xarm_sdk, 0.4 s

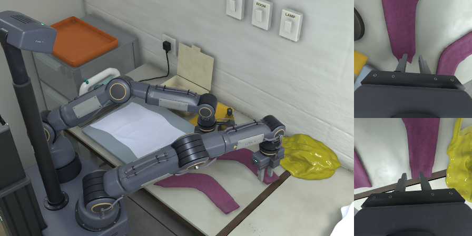R 595 -432 797, 0 1 -100, 100 -9 0, 34. L 512 -206 797, 0 0 -100, -75 -67 0, 31. Base. Camera -329 -1147 2008, 46 62 -64, 79 -62 -3
right.set_servo_cartesian([594.9, -431.8, 796.8, 179.9, -0.3, 84.6])
right.set_gripper_position(260)
left.set_servo_cartesian([512.0, -206.2, 796.8, -180.0, -0.2, -48.2])
left.set_gripper_position(239)
base.move(0.0, 0.0, 0.0)

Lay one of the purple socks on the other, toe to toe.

right.set_servo_cartesian([596.1, -430.3, 786.3, 179.9, 0.2, 84.6])
left.set_servo_cartesian([512.9, -201.0, 786.3, -179.9, -0.1, -48.2])
base.move(-0.2, 0.2, 0.0)
